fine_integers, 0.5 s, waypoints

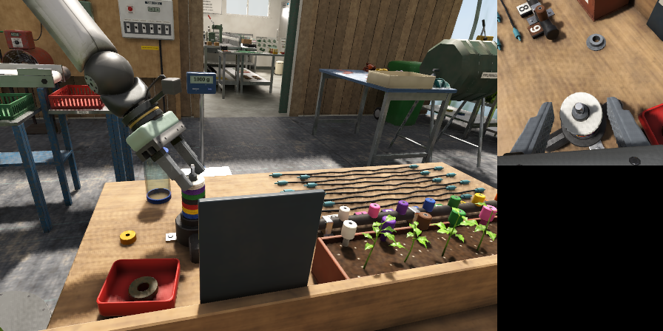R 665 -243 143, 58 -27 -77, -42 -91 0, 56. Camera 638 -741 397, 24 87 -42, 97 -24 6
66490,-24308,14258,27530,-6129,9994,5589

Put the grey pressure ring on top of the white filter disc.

65885,-24689,18709,27572,-6011,10030,5589
